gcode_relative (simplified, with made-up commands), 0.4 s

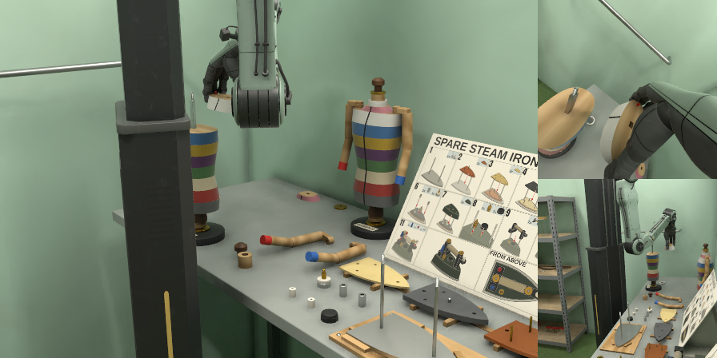R 88 425 322, 1 1 -100, -44 90 0, 115, tips 20 -20 143, 28 133 144, 5 133 146, -16 128 144. Base. Camera -172 -1252 598, 20 94 -27, 98 -22 -2

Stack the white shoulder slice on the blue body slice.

G91 G1 X-36.2 Y-35.6 Z49.0 A-0.1 B0.1 C-0.6 S115.2
